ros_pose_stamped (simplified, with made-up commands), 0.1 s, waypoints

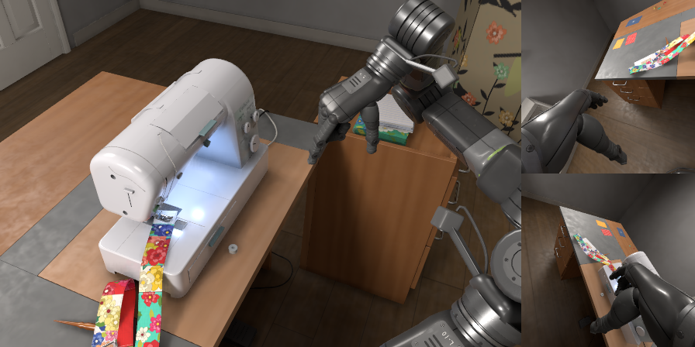R 316 -411 1093, 2 2 -100, 100 -7 2, 63, tips 15 -7 124, 15 99 125, 6 44 74, -10 40 67, -21 39 60. L 432 -67 1033, 0 0 -100, -100 0 0, 96, tips 15 12 123, 21 -106 124, 4 -106 125, -13 -107 122, -28 -104 102. Camera 658 91 1563, -28 -70 -66, -93 36 1
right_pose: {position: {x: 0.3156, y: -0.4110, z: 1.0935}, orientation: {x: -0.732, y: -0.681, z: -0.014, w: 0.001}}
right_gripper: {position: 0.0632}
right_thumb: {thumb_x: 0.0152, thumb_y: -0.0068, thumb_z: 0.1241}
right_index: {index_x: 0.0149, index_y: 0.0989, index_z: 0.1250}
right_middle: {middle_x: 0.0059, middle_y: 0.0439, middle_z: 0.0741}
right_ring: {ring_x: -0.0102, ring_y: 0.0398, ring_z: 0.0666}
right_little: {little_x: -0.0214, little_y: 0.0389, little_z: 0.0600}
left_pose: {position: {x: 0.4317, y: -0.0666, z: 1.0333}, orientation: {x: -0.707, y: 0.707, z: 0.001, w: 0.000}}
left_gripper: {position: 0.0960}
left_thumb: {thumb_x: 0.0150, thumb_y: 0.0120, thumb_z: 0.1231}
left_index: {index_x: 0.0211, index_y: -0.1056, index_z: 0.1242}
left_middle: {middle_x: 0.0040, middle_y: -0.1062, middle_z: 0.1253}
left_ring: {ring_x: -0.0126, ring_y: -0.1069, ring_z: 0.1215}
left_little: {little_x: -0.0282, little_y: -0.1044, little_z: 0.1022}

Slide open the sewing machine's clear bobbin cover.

right_pose: {position: {x: 0.3398, y: -0.4312, z: 1.0635}, orientation: {x: -0.804, y: -0.591, z: -0.065, w: 0.005}}
right_gripper: {position: 0.0402}
right_thumb: {thumb_x: 0.0153, thumb_y: 0.0105, thumb_z: 0.1243}
right_index: {index_x: 0.0152, index_y: 0.0811, index_z: 0.1252}
right_middle: {middle_x: 0.0060, middle_y: 0.0439, middle_z: 0.0739}
right_ring: {ring_x: -0.0104, ring_y: 0.0399, ring_z: 0.0670}
right_little: {little_x: -0.0211, little_y: 0.0385, little_z: 0.0601}
left_pose: {position: {x: 0.4315, y: -0.0669, z: 1.0333}, orientation: {x: -0.707, y: 0.707, z: 0.001, w: 0.000}}
